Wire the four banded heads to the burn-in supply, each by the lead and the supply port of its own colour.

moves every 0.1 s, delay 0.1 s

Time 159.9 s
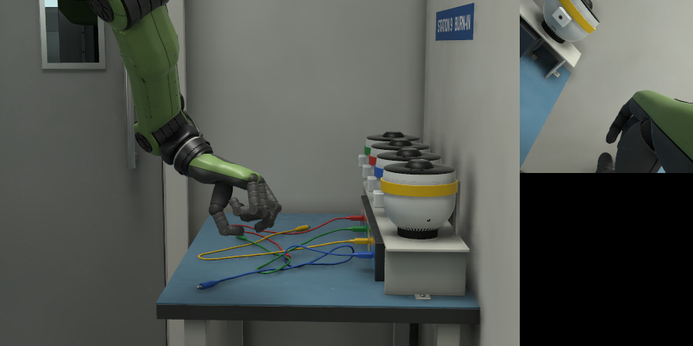C509 R494575546516592465596476483007t518531606i518562608m506543574r490540566e457482516

R475512474496491513500
R481509479497493510500
R489505488499496506500
hold
hold
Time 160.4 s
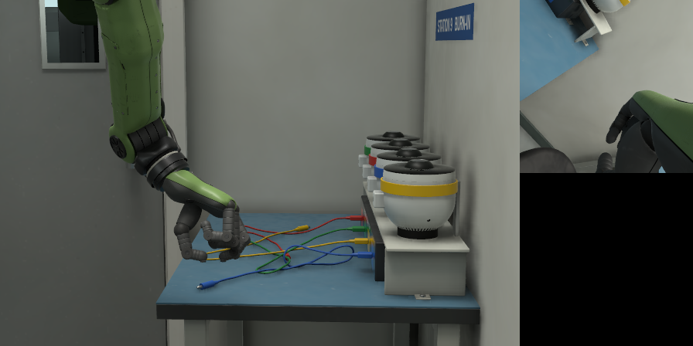C509 R483580533503591459600496499007t518531606i518562608m506543574r490540566e455476510

hold
hold
B504500493
B511500482
R500500500 B520499468
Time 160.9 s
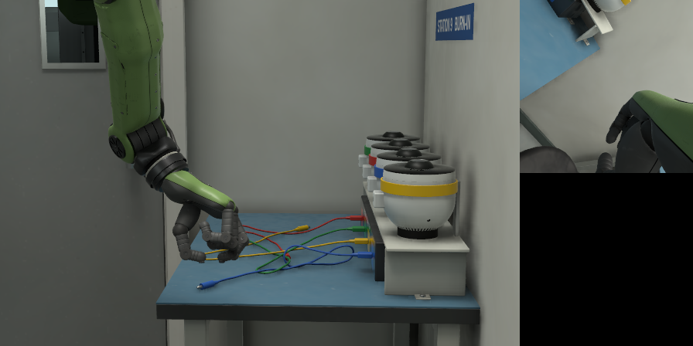C509 R482580532503592460600496499007t518531606i518562608m506543574r490540566e455476510

R500500501 B527499455
B533498445
B538498437
R500500499 B542497431
B545497426
